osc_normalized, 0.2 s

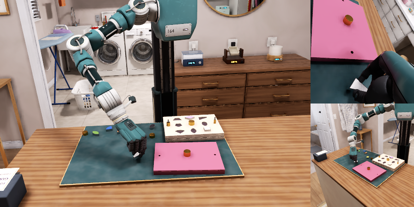R 538 -309 923, 0 0 -100, 80 60 0, 8, tips 15 29 124, 16 59 125, 7 45 63, -10 43 56, -22 42 51. Base. Camera 1405 -462 1495, -89 24 -39, 27 96 -4

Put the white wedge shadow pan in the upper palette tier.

[-0.012, 0.023, 0.082, 0.001, 0.002, 0.042, 1.00, 0.000, 0.000, 0.000, 0.000, 0.000, 0.000, 0.000, 0.000, 0.000, 0.000, 0.000, 0.000, 0.000, 0.000, 0.000, 0.000, 0.000, 0.000]
